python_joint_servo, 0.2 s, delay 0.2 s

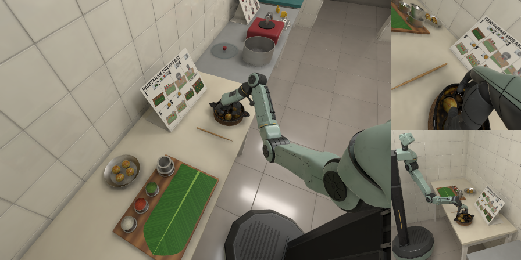R joints 55 37 77 34 -100 -62, 534 -434 59, -3 0 -100, 95 31 -3, 26, tips 22 25 129, 22 88 130, 8 52 90, -13 49 79. Torso joints 580. Base. Camera 305 324 950, 31 -51 -80, -88 -46 -4
arm.servo_j([0.951, 0.638, 1.341, 0.598, -1.738, -1.087])
arm.gripper.move(0.026)
arm.move_thumb(0.022, 0.025, 0.129)
arm.move_index(0.022, 0.088, 0.130)
arm.move_middle(0.008, 0.052, 0.090)
arm.move_ring(-0.013, 0.049, 0.079)
torso.move(0.580)
base.move(0.000, 0.000, 0.000)

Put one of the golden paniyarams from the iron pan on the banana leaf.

arm.servo_j([0.952, 0.638, 1.337, 0.595, -1.730, -1.093])
arm.move_index(0.022, 0.088, 0.131)
